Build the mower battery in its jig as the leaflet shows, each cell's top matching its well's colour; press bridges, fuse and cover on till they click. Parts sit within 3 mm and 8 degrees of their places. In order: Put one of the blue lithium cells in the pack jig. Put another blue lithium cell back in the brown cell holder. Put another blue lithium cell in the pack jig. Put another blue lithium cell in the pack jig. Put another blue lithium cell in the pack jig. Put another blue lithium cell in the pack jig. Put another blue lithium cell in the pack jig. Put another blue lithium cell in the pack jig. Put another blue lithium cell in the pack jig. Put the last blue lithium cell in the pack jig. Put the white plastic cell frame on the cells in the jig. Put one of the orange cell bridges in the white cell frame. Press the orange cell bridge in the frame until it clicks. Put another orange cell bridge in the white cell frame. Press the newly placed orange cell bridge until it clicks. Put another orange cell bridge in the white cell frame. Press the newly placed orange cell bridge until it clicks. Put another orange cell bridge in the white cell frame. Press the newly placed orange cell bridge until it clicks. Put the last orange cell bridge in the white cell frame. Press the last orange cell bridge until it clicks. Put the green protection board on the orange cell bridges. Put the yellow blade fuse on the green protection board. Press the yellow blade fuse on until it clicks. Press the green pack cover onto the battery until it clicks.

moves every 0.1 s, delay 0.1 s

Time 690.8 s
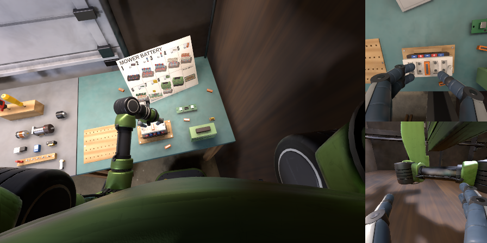C569 R561629231503401487510513401126t500425646i512574647m488574647e566614175 L463698323491599510600509501045t500532645i512470647m488470646e447653232 E493568

L504498501521538510500
L503500501521538510500
L503503501520538510500
L503504501519539511500
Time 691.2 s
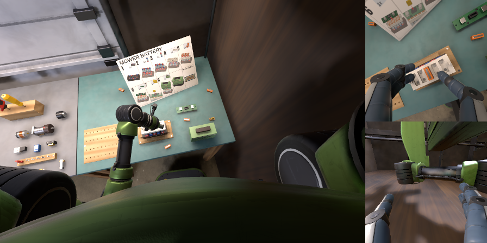C569 R561629231503401487510513401126t500425646i512574647m488574647e566614176 L465697324491592538590525463045t500532645i512470647m488470646e446652224 E493568

L504506501518539512500
L503506499518539512500
L504506498517539513500
L504504497517539513500
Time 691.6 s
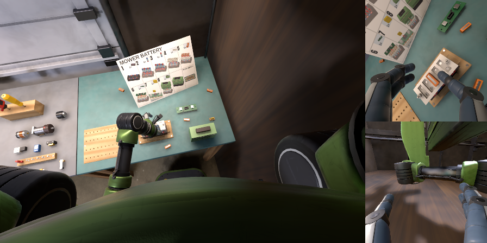C569 R561629231503401487510513401126t500425646i512574647m488574647e566614176 L466698325502580560561546436045t500532645i512470647m488470646e445651218 E493568

L505502498516540513500
L504501497516540513500
L504499497515540514500
L504498497515539515500
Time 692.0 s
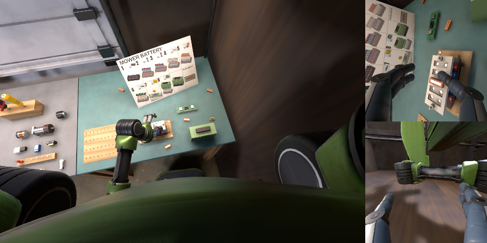C569 R561629231503401487510513401126t500425646i512574647m488574647e566614176 L468699324521569569520566428045t500532645i512470647m488470646e445649213 E493568

L504497497514539515500
L504497497514539516500
L503498496513539516500
L502498496513540517500
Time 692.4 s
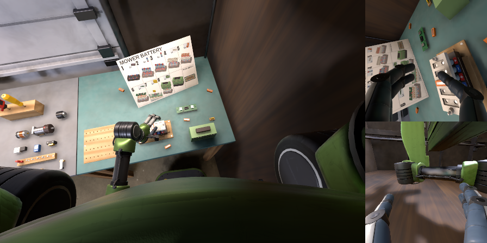C569 R561629231503401487510513401126t500425646i512574647m488574647e566614176 L470698323541563566476577442045t500532645i512470647m488470646e446649211 E493568

L501499495512540517500
L500499495511539518500
L499499494510539518500
L498499495510539519500
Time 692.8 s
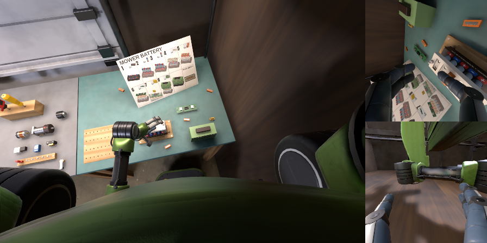C569 R561629231503401487510513401126t500425646i512574647m488574647e566614176 L470697321557564552440575473045t500532645i512470647m488470646e446649211 E493568

L496498495510539519500
L495498496509539520500
L495497496509539520500
L494496497508539520500
